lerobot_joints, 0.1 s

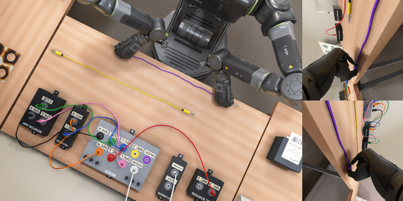R joints 120 33 -132 139 -132 108 -90, 400 -272 15, 1 -74 -67, 100 1 0, 9, tips 15 30 124, 15 65 125, 6 43 74, -10 40 66, -21 39 59. L joints 120 33 -133 140 49 -109 92, 394 277 15, -1 74 -67, -100 -1 0, 9, tips 15 -30 124, 15 -64 125, 6 -44 73, -10 -41 66, -21 -39 59. Torso joints 172. Base. Camera 663 9 1150, -10 -4 -99, -45 89 1
{"right_j1.pos": 119.6, "right_j2.pos": 32.9, "right_j3.pos": -131.9, "right_j4.pos": 138.8, "right_j5.pos": -131.7, "right_j6.pos": 108.4, "right_j7.pos": -90.1, "right_grip.pos": 10, "right_thumb_x.pos": 15.4, "right_thumb_y.pos": 29.7, "right_thumb_z.pos": 123.7, "right_index_x.pos": 15.5, "right_index_y.pos": 65.1, "right_index_z.pos": 124.8, "right_middle_x.pos": 6.3, "right_middle_y.pos": 43.3, "right_middle_z.pos": 73.8, "right_ring_x.pos": -10.3, "right_ring_y.pos": 40.2, "right_ring_z.pos": 65.6, "right_little_x.pos": -21.3, "right_little_y.pos": 39.4, "right_little_z.pos": 59.2, "left_j1.pos": 120.1, "left_j2.pos": 33.2, "left_j3.pos": -132.7, "left_j4.pos": 139.5, "left_j5.pos": 49.3, "left_j6.pos": -108.9, "left_j7.pos": 91.6, "left_grip.pos": 10, "left_thumb_x.pos": 15.1, "left_thumb_y.pos": -29.9, "left_thumb_z.pos": 124.0, "left_index_x.pos": 15.3, "left_index_y.pos": -64.3, "left_index_z.pos": 125.0, "left_middle_x.pos": 6.2, "left_middle_y.pos": -43.9, "left_middle_z.pos": 73.5, "left_ring_x.pos": -10.0, "left_ring_y.pos": -40.6, "left_ring_z.pos": 65.9, "left_little_x.pos": -21.0, "left_little_y.pos": -39.3, "left_little_z.pos": 59.3, "t1.pos": 172.4, "forward.pos": 0.0, "left.pos": 0.0, "turn_left.pos": 0.0}

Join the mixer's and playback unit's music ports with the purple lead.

{"right_j1.pos": 118.9, "right_j2.pos": 32.7, "right_j3.pos": -132.5, "right_j4.pos": 138.5, "right_j5.pos": -132.5, "right_j6.pos": 108.2, "right_j7.pos": -89.6, "right_grip.pos": 3, "right_thumb_x.pos": 15.4, "right_thumb_y.pos": 32.7, "right_thumb_z.pos": 124.7, "right_index_x.pos": 16.5, "right_index_y.pos": 57.1, "right_index_z.pos": 125.8, "right_middle_x.pos": 6.4, "right_middle_y.pos": 43.5, "right_middle_z.pos": 74.1, "right_ring_x.pos": -9.8, "right_ring_y.pos": 40.2, "right_ring_z.pos": 66.6, "right_little_x.pos": -20.9, "right_little_y.pos": 39.6, "right_little_z.pos": 59.8, "left_j1.pos": 119.2, "left_j2.pos": 33.0, "left_j3.pos": -133.1, "left_j4.pos": 139.1, "left_j5.pos": 48.4, "left_j6.pos": -108.8, "left_j7.pos": 92.1, "left_grip.pos": 3, "left_thumb_x.pos": 15.1, "left_thumb_y.pos": -33.9, "left_thumb_z.pos": 124.0, "left_index_x.pos": 15.3, "left_index_y.pos": -61.3, "left_index_z.pos": 125.0, "left_middle_x.pos": 6.1, "left_middle_y.pos": -44.3, "left_middle_z.pos": 74.1, "left_ring_x.pos": -10.1, "left_ring_y.pos": -41.0, "left_ring_z.pos": 66.0, "left_little_x.pos": -20.6, "left_little_y.pos": -39.2, "left_little_z.pos": 59.4, "t1.pos": 172.5, "forward.pos": 0.0, "left.pos": -0.1, "turn_left.pos": 0.0}
